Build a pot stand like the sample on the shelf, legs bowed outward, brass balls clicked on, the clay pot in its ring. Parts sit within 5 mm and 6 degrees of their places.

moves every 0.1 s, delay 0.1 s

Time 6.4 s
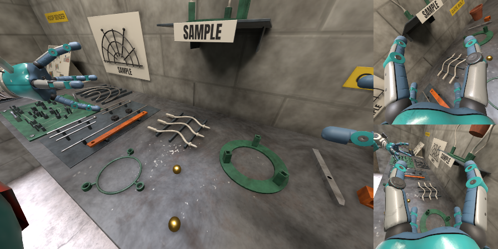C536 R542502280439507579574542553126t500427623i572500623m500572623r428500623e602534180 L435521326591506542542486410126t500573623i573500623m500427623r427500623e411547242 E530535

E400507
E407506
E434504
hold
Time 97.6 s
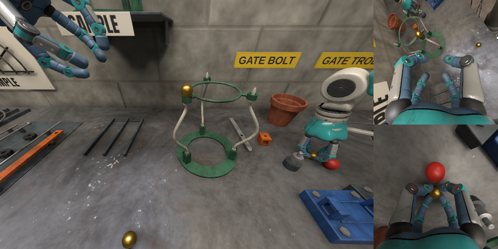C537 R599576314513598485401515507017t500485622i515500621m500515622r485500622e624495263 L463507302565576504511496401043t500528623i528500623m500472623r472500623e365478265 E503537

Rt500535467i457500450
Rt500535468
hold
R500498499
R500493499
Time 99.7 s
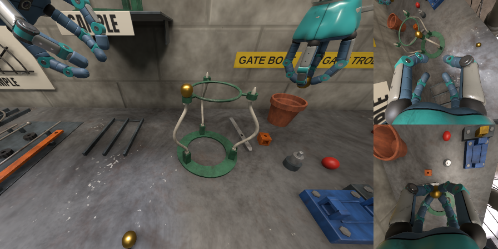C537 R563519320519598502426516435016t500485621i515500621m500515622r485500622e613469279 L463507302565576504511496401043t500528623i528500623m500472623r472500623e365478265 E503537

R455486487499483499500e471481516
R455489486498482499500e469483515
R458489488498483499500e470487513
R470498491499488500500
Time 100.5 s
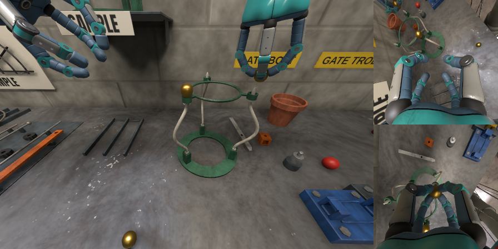C537 R535514312520598506456514411016t500485621i515500621m500515622r485500622e594461289 L463507302565576504511496401043t500528623i528500623m500472623r472500623e365478265 E503537

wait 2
R500499499
R499501499
R498503499
R498503499
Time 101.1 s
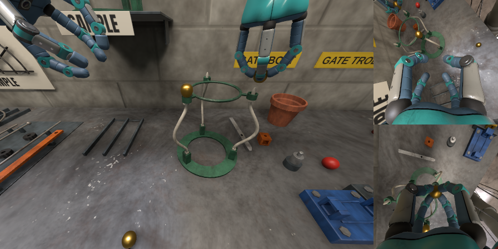C537 R534514312519598506456514411016t500485621i515500621m500515622r485500622e594461289 L463507302565576504511496401043t500528623i528500623m500472623r472500623e365478265 E503537

R499503499
R500503499
R500503499
R500502499
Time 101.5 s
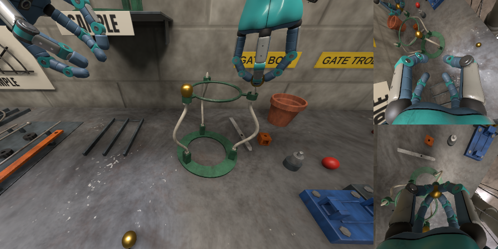C537 R534516312519598506456514411016t500485621i515500621m500515622r485500622e593462289 L463507302565576504511496401043t500528623i528500623m500472623r472500623e365478265 E503537

R500502499
R500503499
R500504499
R500503499
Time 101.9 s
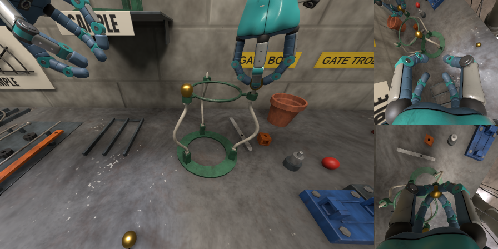C537 R534518312519598506456514411016t500485621i515500621m500515622r485500622e593463289 L463507302565576504511496401043t500528623i528500623m500472623r472500623e365478265 E503537

R500502499t500535469i457500451m500456447
R500502498
hold
hold
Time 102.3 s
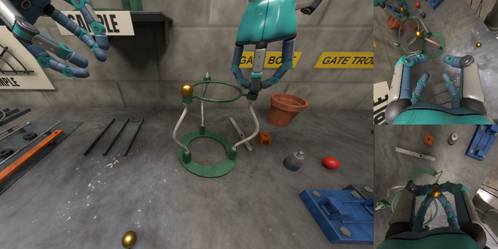C537 R534520312519598506456514411016t500485621i515500621m500515622r485500621e593464289 L463507302565576504511496401043t500528623i528500623m500472623r472500623e365478265 E503537

hold
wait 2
R501501499
R501503499
R500505499
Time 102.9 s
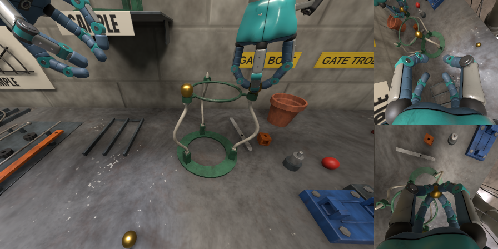C537 R534520312519598506456514411016t500485621i515500621m500515622r485500621e594464289 L463507302565576504511496401043t500528623i528500623m500472623r472500623e365478265 E503537

R500506499
R501508499
R501510499500500500500
R501511499t500535467i456500450m500456449r543500450
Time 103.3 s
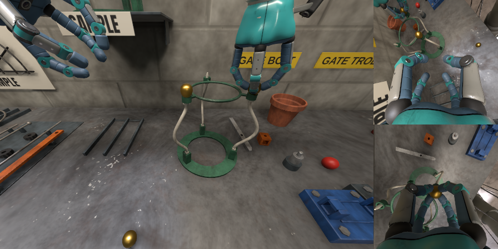C537 R534521312519598507456515411016t500485621i515500621m500515621r486500621e594465289 L463507302565576504511496401043t500528623i528500623m500472623r472500623e365478265 E503537

R502512499
R502513499
R502514499
R502516499
R502517499
R501499501500500500500
R502499500499500500500
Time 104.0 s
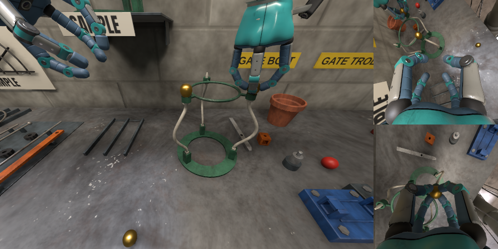C537 R534521313519598508456515411016t500485621i515500621m500515621r486500621e594465290 L463507302565576504511497401043t500528623i528500623m500472623r472500623e365478266 E503537

R501501501
hold
hold
hold
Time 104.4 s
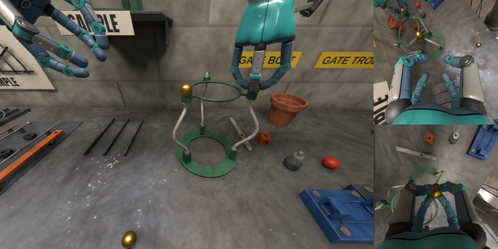C537 R534520312518598507456514411016t500485621i515500621m500515621r486500621e594465289 L463506302565576504511496401043t500528623i528500623m500472623r472500623e365478265 E503537

R500499500500500500500
hold
hold
hold
R500499499500500500500
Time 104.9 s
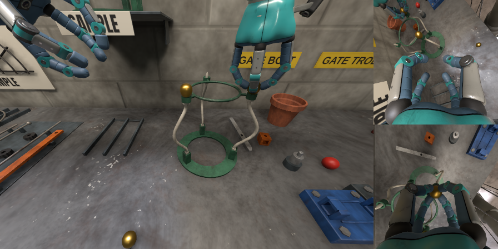C537 R533520312518598506456514411016t500485621i515500621m500515621r486500621e594465289 L463506302565576504511496401043t500528623i528500623m500472623r472500623e365478265 E503537

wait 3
L501500499
R501499499500500499500 L505506496498499503500
R502500499500500498500t500529478i462500465m500462465r538500465 L510513493495497507500r501500500
R502499499t500511494i483500491m500484491r516500491 L517521489492496511500r501500500
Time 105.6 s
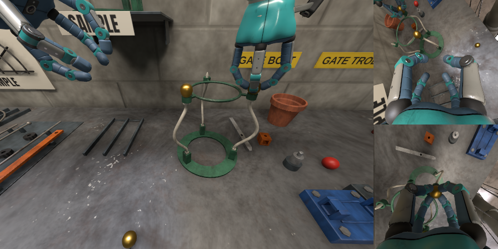C537 R534520312518598506456514411016t500485621i515500621m500515621r486500621e594465289 L464509301563578503512494401043t500528623i528500623m500472623r472500623e366478266 E503537

R501495499t500499500i500500501m500500501r500500501 L522528487490495513500
R500485499t500498500i502500500m500501500r499500500 L523532485490494514500t500496499i493500498m500506498r507500498
R499475499t500497500i502500500m500502500r498500500 L520534484490493514500t500499500i499500500m500501500r501500500
R504471499503499499500t500494501i506500500m500506500r494500500 L516537482492492513500t500496499i493500498m500507498r508500498
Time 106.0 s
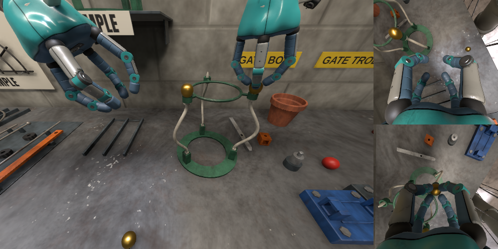C538 R534516312519598506456514411019t500483621i516500622m500516622r484500622e594464289 L473522295546588496522484404039t500526622i526500622m500474622r475500622e376482277 E503537

R512473502506499499500t500491501i510500501m500511501r489500501 L512540480493491513500t500502501i502500501m500498501r498500501
R526478505510499498500t500492501i510500501m500510501r490500501 L507541478495491512500t500501501r497500501
R538485507513499497500t500494501 L502541476496490510500
R542489509516499496500m500504501r496500501 L495540472498490508500
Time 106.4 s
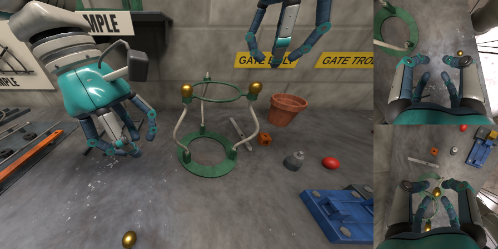C537 R542506314521596518458525413038t500474623i525500623m500525623r475500622e599457286 L477540287530595492538480410040t500527623i526500623m500474622r475500623e388490284 E503537

R541492511518499495500i502500500 L489539468499490507500r499500500
R535492514519498495500t500499500 L484537465500490505500
R528492515518498496500m500501500r499500500 L483536465501490504500
R520493513515499497500 L485534470502491504500
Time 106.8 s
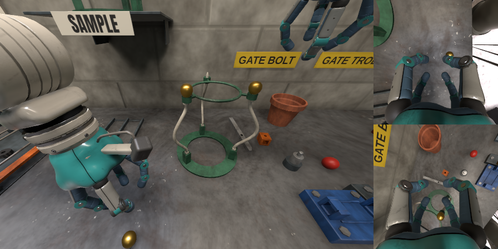C537 R557503320526588540462547421042t500472623i528500623m500528623r472500623e613454278 L473556275523597494552482416041t500527623i526500623m500473623r473500623e388501279 E503537

R513495509510499498500 L490530478501494503500
R507498504505499498500 L495517488501497501500
R503499501502500499500 L498505496
hold
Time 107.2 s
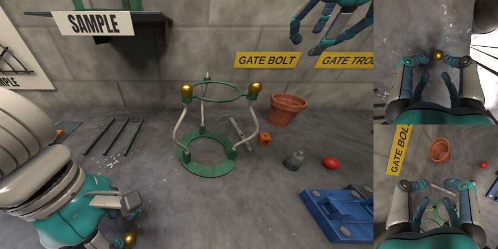C537 R564501325528579554465561429043t500472623i528500623m500528623r472500623e618454274 L468568266520598498560486421041t500527623i527500623m500473623r473500623e385510271 E503537

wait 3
L500499500
hold
L500499500
hold
hold
L505503496
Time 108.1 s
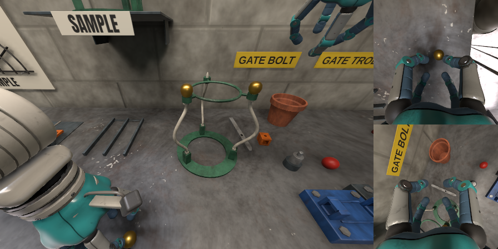C537 R564501325529579554465561429043t500472623i528500623m500528623r472500623e618454274 L468569266520598498560486421041t500527623i527500623m500473623r473500623e385510271 E503537

L510507493t500498500i498500500m500502500r502500500
L509512493499499501500t500494498i492500497m500508498r509500497
L506514496t500498500i498500500m500502500r502500500
L504512498500500500500t500495498i493500498m500507498r507500498
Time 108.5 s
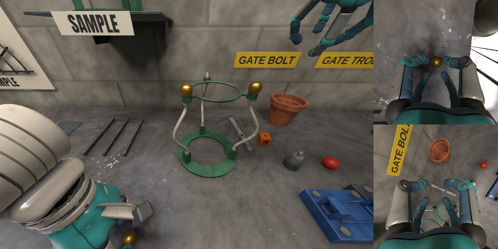C537 R564501325529579554465561429043t500472623i528500623m500528623r472500623e618454274 L471573264519598497561486422034t500524622i523500622m500477622r477500622e388514271 E503537

L503509499t500489496i485500494m500515494r515500494
Lt500501501i502500501m500498501r498500501
hold
Lt500498500i496500499m500504500r504500499
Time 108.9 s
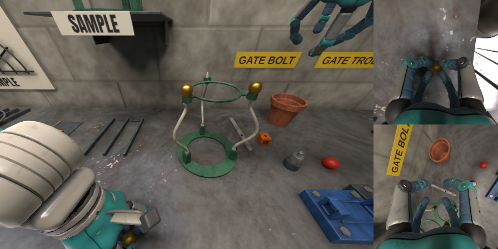C537 R564501325529579554465561429043t500472623i528500623m500528623r472500623e618454274 L472576264519598497561486422021t500518621i517500620m500484620r483500620e390516270 E503537

Lt500478488i470500481m500530481r530500481
Lt500465474i456500459m500544459r544500459
L500499499t500497499i496500499m500503499r504500499
Lt500483490i475500484m500523485r524500484
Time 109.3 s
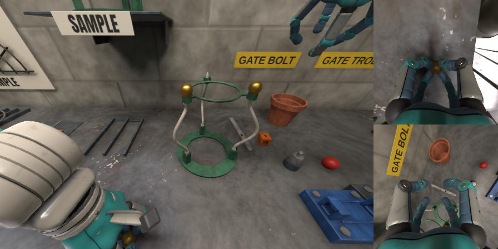C537 R564501325529579554465561429043t500472623i528500623m500528623r472500623e618454274 L472576264519598497561486422017t500516621i515500620m500486619r485500620e390516270 E503537

Lt500470477i462500464m500537465r538500464
Lt500466470i458500453m500541455r542500453
Lr541500454
Li459500455m500540456r541500455
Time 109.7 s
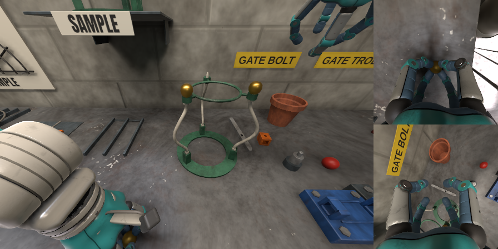C537 R564501325529579554465561429043t500472623i528500623m500528623r472500623e618454274 L472576264519598497561486422016t500516620i515500620m500486620r486500620e390516270 E503537

Lt500468471
hold
Lt500474481i464500469m500535470r535500469
Lt500490495i485500492m500514492r515500492
Lt500501500i500500501m500499500r500500501
Lt500502500i501500500m500498500r499500500
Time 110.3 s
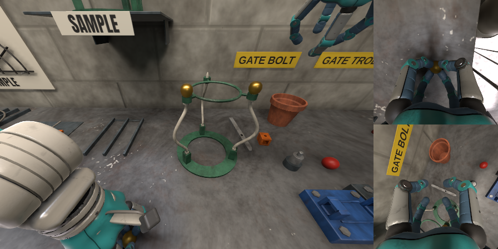C537 R564501325529579554465561429043t500472623i528500623m500528623r472500623e618454274 L472576264519598497561486422016t500516620i515500620m500486620r486500620e390516270 E503537

hold
Lr500500499
hold
L500502499m500501500
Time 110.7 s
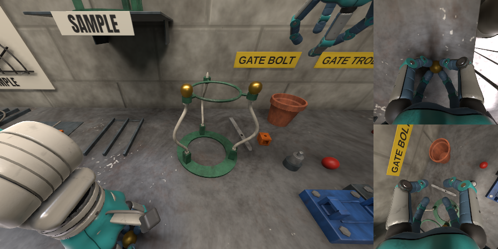C537 R564501325529579554465561429043t500472623i528500623m500528623r472500623e618454274 L472576264519598497561486422022t500519621i518500621m500484620r483500620e390516270 E503537

L500503499t500497499i494500498m500504499r505500499
Lt500481490i473500483m500525484r526500484
Lt500469477i459500462m500539464r540500463
Lt500467471i457500453m500541456r541500455
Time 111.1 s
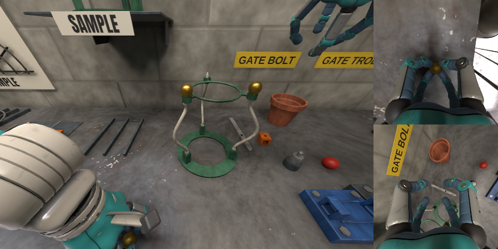C537 R564501325529579554465561429043t500472623i528500623m500528623r472500623e618454274 L472577264519598497561486422018t500517621i517500620m500486619r485500620e390516270 E503537

Li458500454m500540457
Lt500468472i458500455m500539458r540500457
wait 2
L499495500
L499486501499500500500
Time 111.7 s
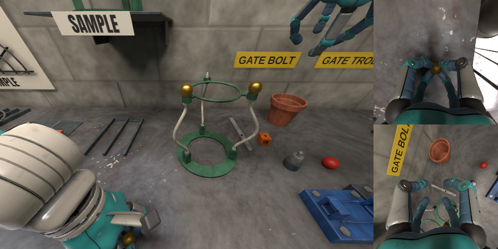C537 R564501325529579554465561429043t500472623i528500623m500528623r472500623e618454274 L472577263519598497561486422017t500516620i516500620m500486619r486500619e390516270 E503537

L500472507496497500500
L500461513492495501500
L502455518490494502500
L507452521490494502500
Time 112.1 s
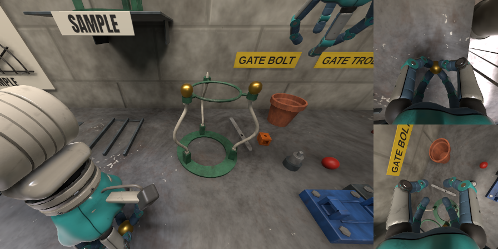C537 R564501325529579554465561429043t500472623i528500623m500528623r472500623e618454274 L472567266518598492564482425016t500516620i516500620m500486619r486500619e389511274 E503537

L514453521492495501500
L521455519496497501500
L526456517
L527456517
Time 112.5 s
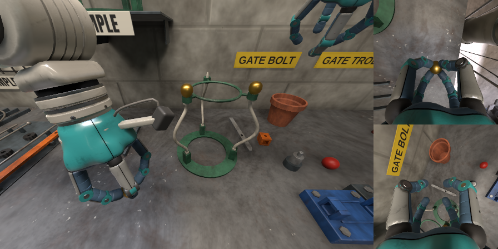C537 R564501325529579554465561429043t500472623i528500623m500528623r472500623e618454274 L477547275517597482570475433016t500516620i516500620m500486619r486500619e396501284 E503537

L528456517500499500500
L528457518
L527459519500498500500
L525462521501497500500
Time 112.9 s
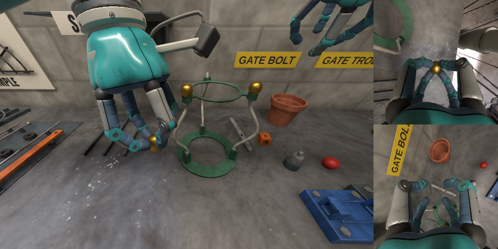C537 R564501325529579554465561429043t500472623i528500623m500528623r472500623e618454274 L489528283517597482570476433016t500516620i516500620m500486619r486500619e409490294 E503537

L523468525502495500500
L521473529502494500500
L519478534503491500500
L518483537504489500500
